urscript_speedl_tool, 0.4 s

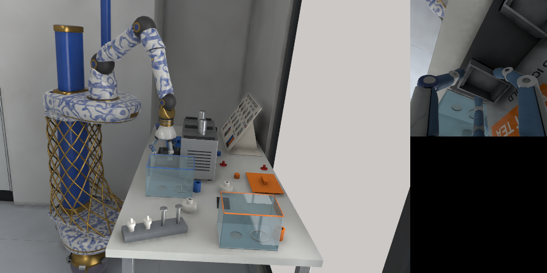R -133 560 1329, 0 100 -1, 100 0 2, 60, tips 0 -37 146, 33 20 146, -33 20 146. Base. Camera 1349, 3 32 95, 100 -9 0

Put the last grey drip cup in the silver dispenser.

speedl(in_tool([-0.001, 0.001, 0.005, 0.00, -0.02, 0.00]), a=5)
rq_move(173)
set_thumb([0.000, 0.000, 0.000])
set_index([0.000, 0.000, 0.000])
set_middle([0.000, 0.000, 0.000])
set_base([0.000, 0.000, 0.000])
